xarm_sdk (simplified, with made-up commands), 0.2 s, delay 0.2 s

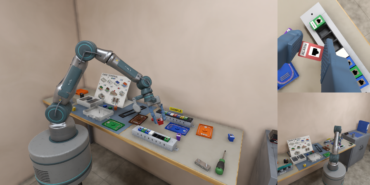R 213 -572 133, -23 -42 -88, -39 87 -31, 36. Base. Camera -597 -756 597, 89 33 -32, 35 -94 0
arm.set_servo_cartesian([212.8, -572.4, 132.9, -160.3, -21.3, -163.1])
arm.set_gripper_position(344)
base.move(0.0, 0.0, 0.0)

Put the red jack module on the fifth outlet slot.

arm.set_servo_cartesian([187.2, -570.3, 116.1, -173.4, -36.1, -119.9])
arm.set_gripper_position(251)
base.move(0.0, 0.1, 0.0)
